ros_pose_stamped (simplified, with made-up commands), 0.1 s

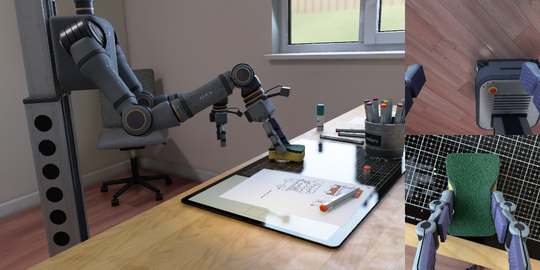R 632 -379 796, 44 -25 -86, -50 -87 0, 43. L 532 217 649, 0 0 -100, 0 -100 0, 106. Camera 327 -1429 1109, 7 97 -24, 99 -9 -6
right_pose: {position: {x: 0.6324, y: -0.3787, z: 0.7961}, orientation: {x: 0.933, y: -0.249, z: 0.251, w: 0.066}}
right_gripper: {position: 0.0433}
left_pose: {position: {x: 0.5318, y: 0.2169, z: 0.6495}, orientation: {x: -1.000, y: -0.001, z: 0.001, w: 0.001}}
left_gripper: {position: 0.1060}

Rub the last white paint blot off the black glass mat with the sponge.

right_pose: {position: {x: 0.6316, y: -0.3786, z: 0.7920}, orientation: {x: 0.933, y: -0.249, z: 0.251, w: 0.067}}
right_gripper: {position: 0.0423}
left_pose: {position: {x: 0.5317, y: 0.2169, z: 0.6495}, orientation: {x: -1.000, y: 0.000, z: 0.001, w: 0.001}}
